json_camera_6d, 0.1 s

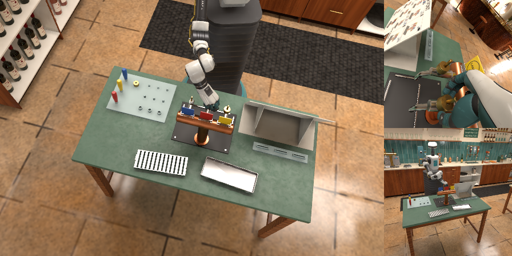R 85 -114 1550, -7 46 89, 75 61 -25, 33, tips 15 23 125, 24 71 125, 6 71 125, -10 41 65, -22 40 58. Base. Camera 1552, 6 -45 -89
{"arm": {"position": [0.085, -0.114, 1.550], "rotation": [0.652, -0.652, 0.387, 0.755, 0.607, -0.250], "gripper": 0.033, "thumb": [0.015, 0.023, 0.125], "index": [0.024, 0.071, 0.125], "middle": [0.006, 0.071, 0.125], "ring": [-0.010, 0.041, 0.065], "little": [-0.022, 0.040, 0.058]}, "base": [0.000, 0.000, 0.000]}

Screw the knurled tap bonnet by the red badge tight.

{"arm": {"position": [0.085, -0.114, 1.550], "rotation": [0.289, -0.847, 0.447, 0.955, 0.287, -0.074], "gripper": 0.033, "thumb": [0.015, 0.023, 0.125], "index": [0.024, 0.071, 0.125], "middle": [0.006, 0.071, 0.125], "ring": [-0.010, 0.041, 0.065], "little": [-0.022, 0.040, 0.059]}, "base": [0.000, 0.000, 0.000]}
